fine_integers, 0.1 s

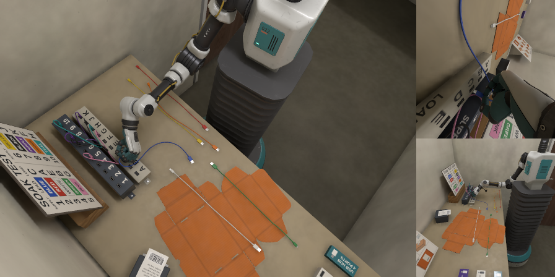R 591 -280 892, 81 -25 -53, 16 97 -20, 0, tips 18 38 106, 19 52 108, 7 44 66, -10 42 59, -21 40 53. Base. Camera 805 127 2041, -39 -13 -91, -53 84 11
59090,-27957,89171,608,21474,-3154,0,1763,3783,10646,1920,5198,10816,676,4376,6591,-1028,4227,5888,-2123,4031,5347,0,0,0

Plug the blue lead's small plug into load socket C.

59409,-27836,88765,1369,21107,-4477,0,1846,4116,10470,1995,4811,10553,676,4376,6691,-1028,4127,5888,-2096,4069,5289,-5,0,-2
